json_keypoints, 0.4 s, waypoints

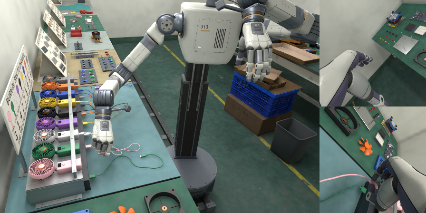R 577 -483 108, 16 -23 -96, 94 32 8, 2, tips 18 35 106, 18 58 108, 6 45 62, -10 43 56, -22 42 51. L 607 -16 498, 0 0 -100, -100 0 0, 96, tips 15 12 123, 21 -106 124, 4 -106 125, -13 -107 122, -28 -104 102. Base. Camera 1285 -321 791, -84 6 -54, 4 100 5
{"right": {"points": [556.9, -455.0, 223.4, 566.3, -486.2, 107.4, 586.8, -479.2, 109.2], "thumb": [17.8, 34.6, 106.5], "index": [18.3, 57.6, 108.1], "middle": [6.0, 44.9, 62.4], "ring": [-9.9, 43.0, 55.8], "little": [-21.7, 41.5, 51.0]}, "left": {"points": [607.2, -15.6, 617.6, 549.1, -15.6, 497.6, 665.1, -15.5, 497.6], "thumb": [15.1, 12.0, 123.1], "index": [21.1, -105.7, 124.2], "middle": [4.0, -106.2, 125.3], "ring": [-12.5, -106.9, 121.6], "little": [-28.1, -104.4, 102.2]}, "base": [0.0, 0.0, 0.000]}

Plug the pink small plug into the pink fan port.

{"right": {"points": [594.6, -504.1, 209.3, 606.2, -534.5, 93.3, 625.1, -528.4, 95.3], "thumb": [19.6, 49.6, 98.4], "index": [21.3, 43.7, 100.1], "ring": [-10.1, 43.3, 55.6], "little": [-21.2, 41.1, 51.4]}, "left": {"points": [607.0, -15.5, 617.4, 548.9, -15.6, 497.5, 664.9, -15.4, 497.3]}}
